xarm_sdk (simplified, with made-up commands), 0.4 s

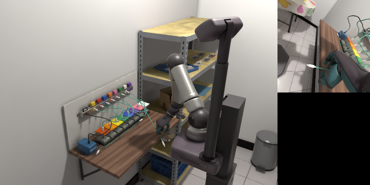R 352 -142 889, 8 -3 -100, 43 90 0, 11, tips 17 28 106, 18 66 107, 6 44 74, -10 40 66, -22 39 60. Base. Camera -328 1153 1854, 51 -76 -41, -83 -56 0
arm.set_servo_cartesian([352.3, -142.3, 889.2, 179.8, 4.9, 154.5])
arm.set_gripper_position(100)
arm.move_thumb(17.3, 28.3, 106.0)
arm.move_index(17.7, 65.5, 107.3)
arm.move_middle(6.3, 43.5, 74.1)
arm.move_ring(-9.7, 40.3, 66.4)
arm.move_little(-21.5, 39.4, 60.0)
base.move(0.0, 0.0, 0.0)

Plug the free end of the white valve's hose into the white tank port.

arm.set_servo_cartesian([343.7, -135.6, 869.3, 180.0, 9.5, 156.4])
arm.set_gripper_position(101)
arm.move_thumb(17.2, 28.0, 106.0)
arm.move_index(17.6, 65.6, 107.3)
arm.move_middle(6.2, 43.6, 74.5)
arm.move_ring(-10.2, 40.2, 66.4)
arm.move_little(-21.3, 38.9, 59.9)
base.move(0.2, 0.0, 0.0)
